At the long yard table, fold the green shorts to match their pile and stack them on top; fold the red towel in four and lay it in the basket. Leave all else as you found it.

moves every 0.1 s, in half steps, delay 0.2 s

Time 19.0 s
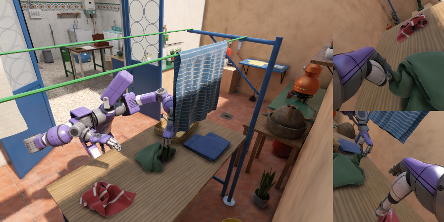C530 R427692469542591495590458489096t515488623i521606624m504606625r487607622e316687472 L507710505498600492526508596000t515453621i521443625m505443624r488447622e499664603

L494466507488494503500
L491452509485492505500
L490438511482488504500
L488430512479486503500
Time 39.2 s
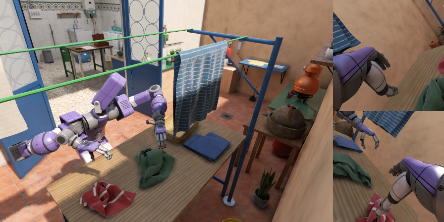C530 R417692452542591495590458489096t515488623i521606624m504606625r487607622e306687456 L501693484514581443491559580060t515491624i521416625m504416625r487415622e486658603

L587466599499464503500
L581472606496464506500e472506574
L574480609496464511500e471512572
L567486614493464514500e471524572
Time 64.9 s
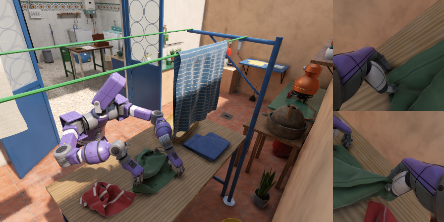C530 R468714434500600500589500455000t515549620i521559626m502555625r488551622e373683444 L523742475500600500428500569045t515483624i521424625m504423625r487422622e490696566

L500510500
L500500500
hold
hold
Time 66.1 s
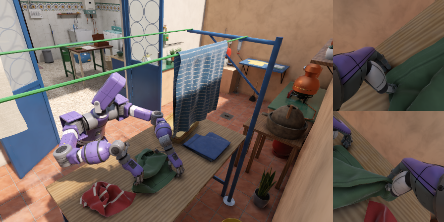C530 R468714434500600500589500455000t515549620i521559626m502555625r488551622e373683444 L522743475500600500428500569045t515483624i521424625m504423625r487423622e490697566

Lt500494500i500503500r500503500
L501502502t501486498i500508499m500505499r500503500
L501504502t501485497
Lt502475493i499514497m500509498r500504500
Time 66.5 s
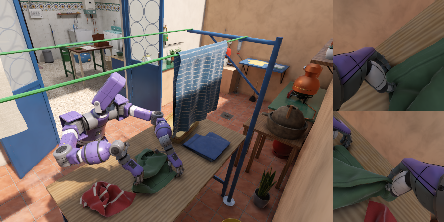C530 R468714434500600500589500455000t515549620i521559626m502555625r488551622e373683444 L522743475500600500428500569035t515477624i521428625m504426625r487428622e490697566

L502504499t502474491i499516496m500510498r500505500
L502504499t501486496i500510498m500507499r500505500
L500504500t500500501i500503500m500504500r500506500
L500504500t499505503i500501501m500502501r500506500
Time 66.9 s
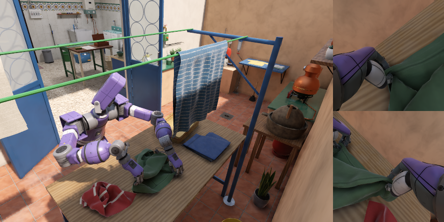C530 R468714434500600500589500455000t515549620i521559626m502555625r488551622e373683444 L523744475500600500428500569003t517455619i520440623m504435623r487433622e490697566

L500506500t499507503i500500501
Lt499507503r500504499
Lt499507503
hold
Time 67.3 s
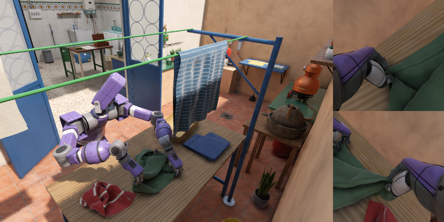C530 R468714435500600500589500455000t515549620i521559626m502555625r488551622e373683444 L523744475500600500428500569005t516459621i521441624m504437624r487440622e490697566

Lt499509503i500496501m500499501r500497500
Lt499513503i500494501m500497501r500493500
Lt499514503i500493501m500496501r500492500
Lt499514502
Lt499514502m500498500
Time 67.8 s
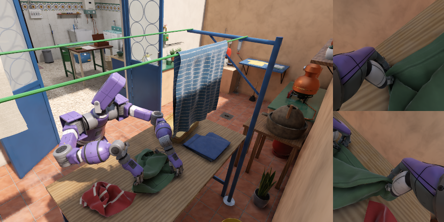C530 R468714435500600500589500455000t515549620i521559626m502555625r488551622e373683444 L523744475500600500428500569012t515463622i521436625m504435625r487436621e490697566

L498508501t500514502
Lt500513502
Lt500505502i500501500m500501500r500504500
Lt501491499i500506499m500503499r500506500
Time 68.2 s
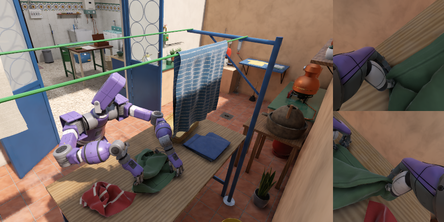C530 R468714435500600500589500455000t515549620i521559626m502555625r488551622e373683444 L523744475500600500428500569025t515472624i521433625m504432625r487433621e490697566

L499508503t502478493i500513496m500507497
Lt504468487i500518493m500510496
Lt504468485i499518493m500510497r500502500
Li499515494m500508498
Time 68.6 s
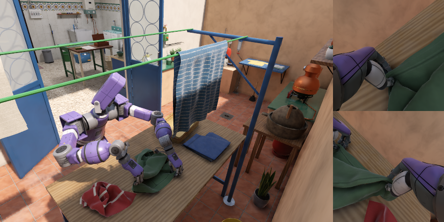C530 R468714435500600500589500455000t515549620i521559626m502555625r488551622e373683444 L522744475500600500428500569006t516460621i521441623m504437624r487438621e490697566

L500502500r500502500
L502504499t503480490i500516494m501506498r500503500
L502506499t502485493i500514496m501505499r500504500
Lt501490496i500511497m501503499
Lt500494498i499508498m500502500r500503500
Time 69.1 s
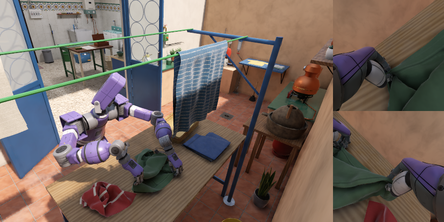C530 R468714435500600500589500455000t515549620i521559626m502555625r488551622e373683444 L522744475500600500428500569000t516455620i521441623m504442623r487441621e490697566

Lt499498500i500506499
Lt500492497i499509497m500503499
Lt501486494i500511496m500505498
Lt502477489i499517493m500508497r500501500
Lt504472484i499520491m500509496
Lt504471484i499521491m501509496
Lt504471483i499522490m501509496r500501500
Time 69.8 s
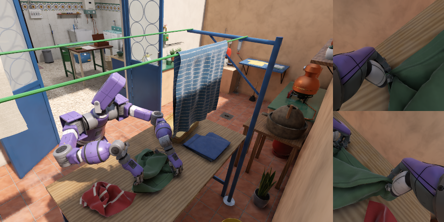C530 R468714435500600500589500455000t515549620i521559626m502555625r488551622e373683444 L523744475500600499428500569000t517456621i521442624m504443624r487445621e490697566

L501506502
Lt504470483i500523490m500510496r500502500
hold
Lt502470482m500509496
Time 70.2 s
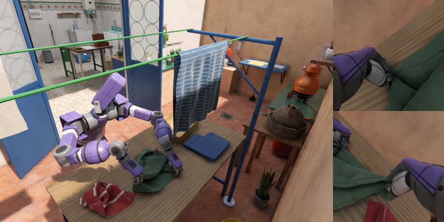C530 R468714435500600500589500455000t515549620i521559626m502555625r488551622e373683444 L523744475500600499428500569000t518456621i522442625m505445624r487446621e490697566

Lt502469482i496524489m501509496r500501500
Lr500501500
hold
Lt503469481i498525488m501509495r500501500
hold
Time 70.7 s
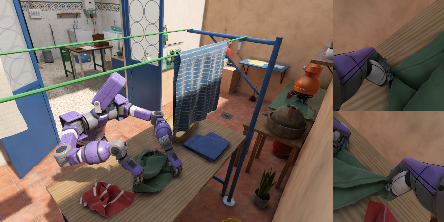C530 R468714434500600500589500455000t515549620i521559626m502555625r488551622e373683444 L522744475500600499428500569000t517455622i521442625m504447624r487448621e490697566

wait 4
R500500500500498500500 L501500502
R499498498500496500500 L502490504500502500500
R497494499499490498500 L501468506498502496500
R495490498498486496500 L500448511496504495500
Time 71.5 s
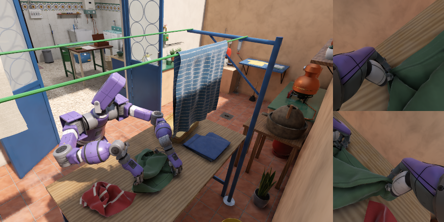C530 R468714435500600500590500456000t515549620i521559626m502555625r488551622e373683444 L522744475500600500428500569000t518455622i522442625m505447624r487449621e490697566

R493486499498484495500 L497434512496506495500
R493484499497480493500 L497426517493506494500
R492480501497480493500 L493424519492506493500
R491476504497480493500 L492424521490506492500e509470535
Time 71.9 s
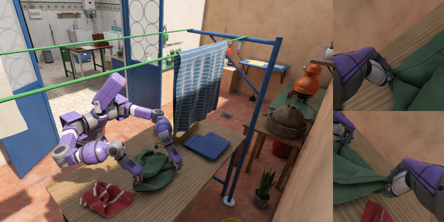C530 R467712434503600499593497464000t515549620i521559626m502555625r488551622e371683444 L522734477503600497430504571000t518455622i522442625m505447624r487449621e491694570

R491470509497480488500 L489428525489508490500e508470542
R488468512498480486500 L488428527486508489500
R484466514499480483500 L485432531486508489500
R483464516498478481500 L483432534484510490500
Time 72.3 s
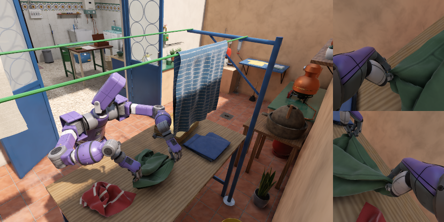C530 R466707435509600498597490479000t515549620i521559626m502555625r488551622e366684443 L521718481509599489434514574000t518455622i522442625m505447624r487449621e493688579

R482458519499478478500 L481434535483512488500t503469481
R481456522499480478500 L481436535483510486500
R479454521499482478500 L480434538483510486500
R477452522502482479500 L478434539481512487500e495486557
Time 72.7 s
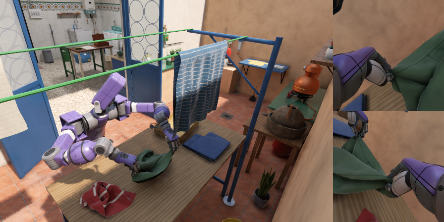C530 R463699439524597499597476495000t515549620i521559626m502555625r488551622e359685442 L518703488517596477441529576000t518455622i522442626m505447624r487449621e494686590

R478450523502482479500 L477434537482510489500
R480448520502484479500 L478436534482510489500
R480448520502486481500e474496501 L479432531482510489500i498526488
R482448519502488481500 L480430529484508490500
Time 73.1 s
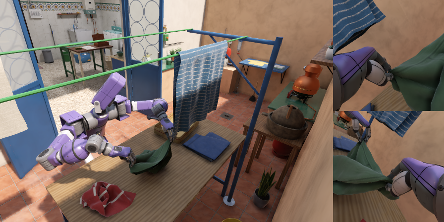C530 R459689444539592503592461507000t515549620i521559626m502555625r488551622e352687441 L513689495524590463451544575000t518455622i522441626m505447624r487449621e493684602

R483446516503488483500 L481432526485508491500
R482446515503488483500 L480432524485508491500
R483444516504490485500 L481432526485508491500
R483442516504490485500 L481430526485508491500e490486526
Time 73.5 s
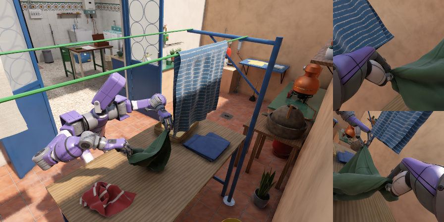C530 R455677448551586508584449515000t515549620i521559626m502555625r488551622e348686441 L509674501529582450460557571000t518455622i521441626m505447624r487449621e491682610

R485438516504490485500 L481430526483508492500e490484522
R485438516504490485500 L482432523483508492500e493492519
R483436516504490485500 L482430523484508494500e492488517
R483436516504490485500 L482430523486508493500
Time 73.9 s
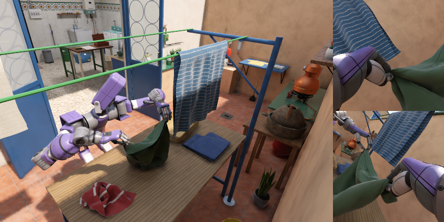C530 R452664451559579515577439520000t515549620i521559626m502555625r488551622e347686441 L505659506531574440468568566000t518455621i521441626m505447624r487449621e490680615

R485434516504490485500 L482430523486506493500
R485430516504492485500e507480501 L482428523484506494500
R485430516505492487500 L484430523484508494500
R485430516505492487500 L483430521484508494500
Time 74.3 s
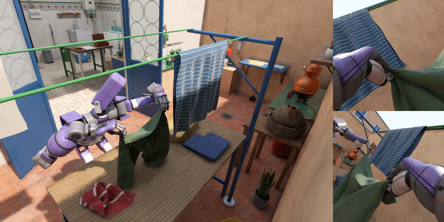C530 R449648456567571523566429524000t515549620i521559626m502555625r488551622e349682442 L500642511531564429476577559000t518455621i521441626m505447624r487449621e488676618

R487428515505494487500 L485432520484508494500
R486428513506496489500 L484432518485506496500
R486436513506496489500 L486440517488504497500
R488444512505496491500 L487448515489504496500
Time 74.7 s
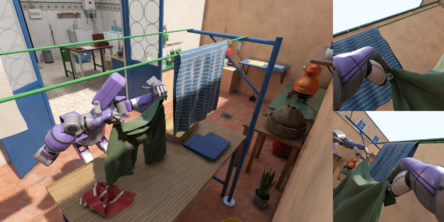C530 R446634459572564528559423524000t515549620i521559626m502555625r488551622e352679442 L497628515529555422482584552000t518455621i521441626m505447624r487449621e488675619

R493460508504498494500e506480504 L492462510492504497500
R495476504503498497500e499486503 L496478506
R498488501 L499490503
L498496501497500499500
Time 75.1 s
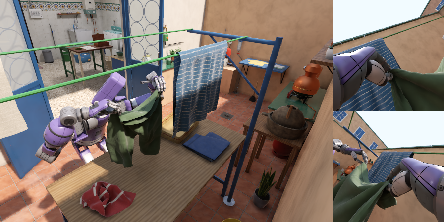C530 R444622461575558532553419523000t515549620i521559626m502555625r488551622e354674443 L495617518527548417485588546000t518455621i521441626m505447624r487449621e488672617

hold
L500500500500500500500
L500500500
hold
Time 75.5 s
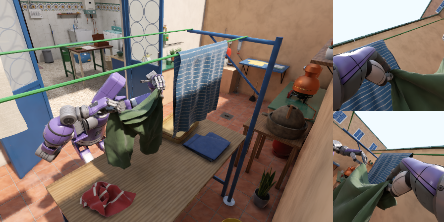C530 R444621461575558533553418523000t515549620i521559626m502555625r488551622e354674443 L494616518528547416486588545000t518455621i521441626m505447624r487449621e488672617

hold
hold
hold
hold
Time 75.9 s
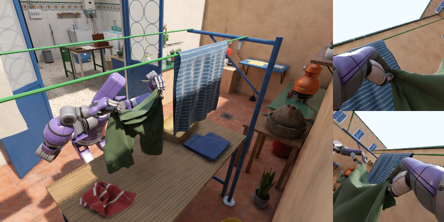C530 R444621462575558533553418523000t515549620i521559626m502555625r488551622e354674443 L494616518528547416486588545000t518455621i521441626m505447624r487449621e488672617

hold
hold
hold
hold
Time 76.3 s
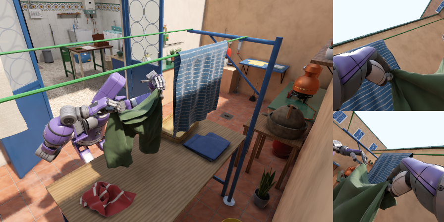C530 R444621461575558533553418523000t515549620i521559626m502555625r488551622e354674443 L494616518528547416486588545000t518455621i521441626m505447624r487449621e488672617

hold
hold
hold
hold
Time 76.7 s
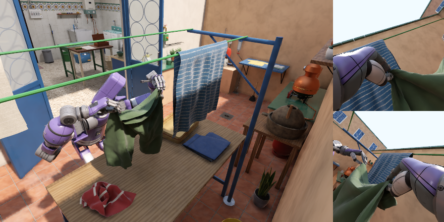C530 R444621461575558533553418523000t515549620i521559626m502555625r488551622e354674443 L494616518528547416486588545000t518455621i521441626m505447624r487449621e488672617

hold
hold
hold
hold
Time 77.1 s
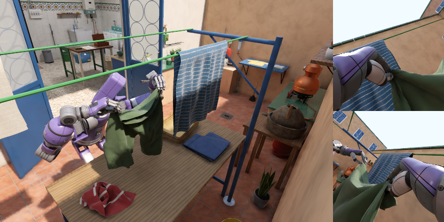C530 R444621461575558532553418523000t515549620i521559626m502555625r488551622e354674443 L494616518528547416486588545000t518455621i521441626m505447624r487449621e488672617

hold
hold
hold
hold
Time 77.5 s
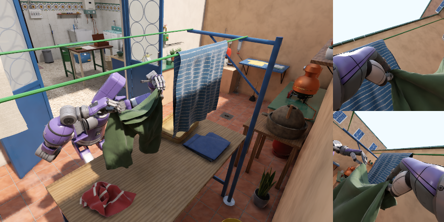C530 R444621461575558533553418523000t515549620i521559626m502555625r488551622e354674443 L494616518528547416486588545000t518455621i521441626m505447624r487449621e488672617

hold
hold
hold
hold
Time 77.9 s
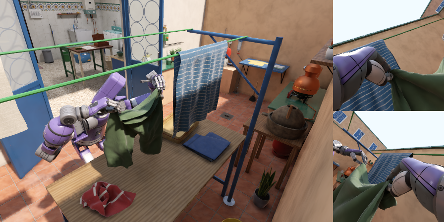C530 R444621461575558533553418523000t515549620i521559626m502555625r488551622e354674443 L494616518528547416486588545000t518455621i521441626m505447624r487449621e488672617

hold
hold
hold
hold
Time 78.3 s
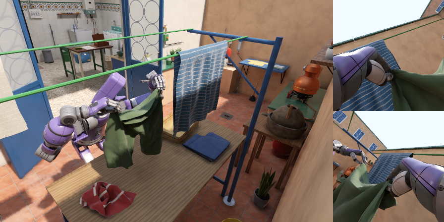C530 R444621461575558533553418523000t515549620i521559626m502555625r488551622e354674443 L494616518528547416486588545000t518455621i521441626m505447624r487449621e488672617

hold
hold
hold
hold
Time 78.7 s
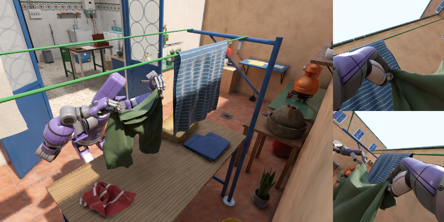C530 R444621461575558533553418523000t515549620i521559626m502555625r488551622e354674443 L494616518528547416486588545000t518455621i521441626m505447624r487449621e488672617

hold
hold
hold
hold
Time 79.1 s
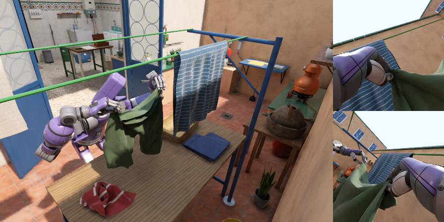C530 R444621461575558533553418523000t515549620i521559626m502555625r488551622e354674443 L494616518528547416486588545000t518455621i521441626m505447624r487449621e488672617

hold
hold
hold
hold
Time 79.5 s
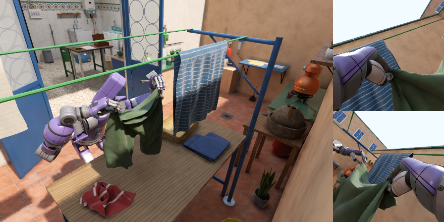C530 R444621461575558533553418523000t515549620i521559626m502555625r488551622e354674443 L494616518528547416486588545000t518455621i521441626m505447624r487449621e488672617

hold
hold
hold
hold
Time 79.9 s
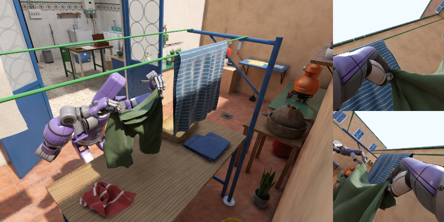C530 R444621461575558533553418523000t515549620i521559626m502555625r488551622e354674443 L494616518528547416486588545000t518455621i521441626m505447624r487449621e488672617

hold
hold
hold
hold
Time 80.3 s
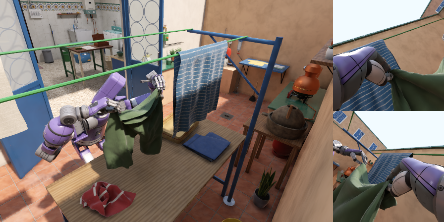C530 R444621461575558533553418523000t515549620i521559626m502555625r488551622e354674443 L494616518528547416486588545000t518455621i521441626m505447624r487449621e488672617

hold
hold
hold
hold
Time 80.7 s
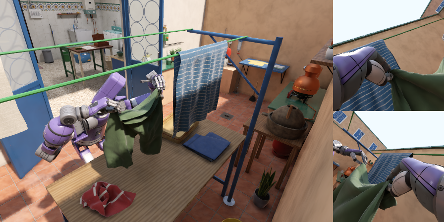C530 R444621461575558533553418523000t515549620i521559626m502555625r488551622e354674443 L494616518528547416486588545000t518455621i521441626m505447624r487449621e488672617

hold
hold
hold
hold
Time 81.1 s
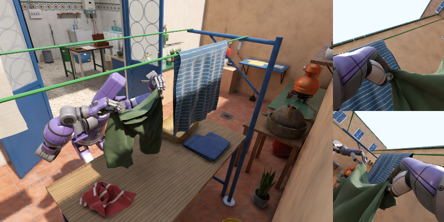C530 R444621461575558533553418523000t515549620i521559626m502555625r488551622e354674443 L494616518528547416486588545000t518455621i521441626m505447624r487449621e488672617

hold
hold
R495500502 L497500503
R489500505 L495500509
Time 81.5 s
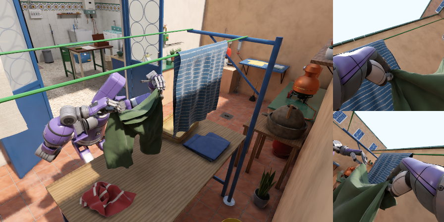C530 R444621461575558533553418523000t515549620i521559626m502555625r488551622e354674443 L494616518528547416486588545000t518455621i521441626m505447624r487449621e488672617

R482498508501502497500 L488500517
R475498513 L481500522497500499500
R468500517501502497500 L476500529
R463500519501502497500 L475500533497500499500
